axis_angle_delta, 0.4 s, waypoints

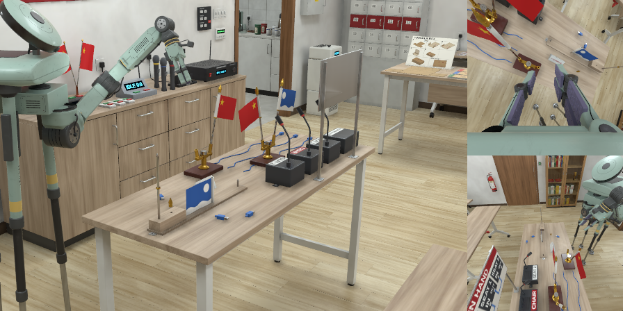R 665 291 1191, 41 -30 -86, -10 -95 28, 35. Base. Camera 1069 -2067 1625, -8 95 -31, 100 9 1

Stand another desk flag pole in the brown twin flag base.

position: 0.1 -0.1 0.0; rotation: 0.79 -0.29 -0.54 0.4; gripper: 3.6
base: -5.7 -6.7 0.0
